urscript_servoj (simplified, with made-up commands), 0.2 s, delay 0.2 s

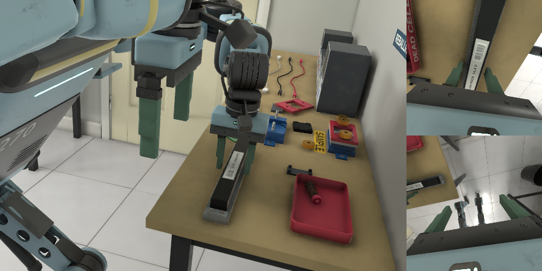R joints 154 36 -86 114 -60 99 -99, 412 -131 236, 0 0 -100, 0 -100 0, 110. L joints 136 42 -102 117 -86 82 -17, 467 168 36, 0 0 -100, -100 0 0, 49. Torso joints 266. Base. Camera 556 -571 446, -19 88 -42, 96 26 9
right: servoj([2.6849, 0.6300, -1.4981, 1.9860, -1.0548, 1.7299, -1.7283])
right: rq_move(0)
left: servoj([2.3663, 0.7331, -1.7751, 2.0341, -1.4961, 1.4300, -0.2899])
left: rq_move(141)
set_torso([0.266])
set_base([0.000, 0.000, 0.0000])

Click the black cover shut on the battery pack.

right: servoj([2.6831, 0.6307, -1.4989, 1.9877, -1.0560, 1.7285, -1.7279])
left: servoj([2.4170, 0.7377, -1.7447, 2.0351, -1.4332, 1.4730, -0.2960])
